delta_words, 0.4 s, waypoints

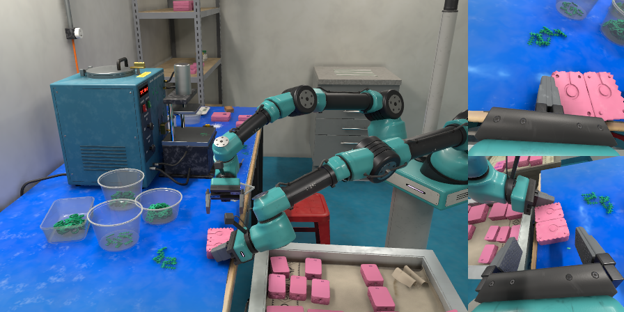R -40 627 1129, -3 42 -91, -100 -1 3, 94. L -58 685 964, -88 46 11, 13 0 99, 0. Camera 710, -1 37 93, 100 2 0

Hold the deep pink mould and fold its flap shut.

R right 0 L left 1 away 17 cw 3
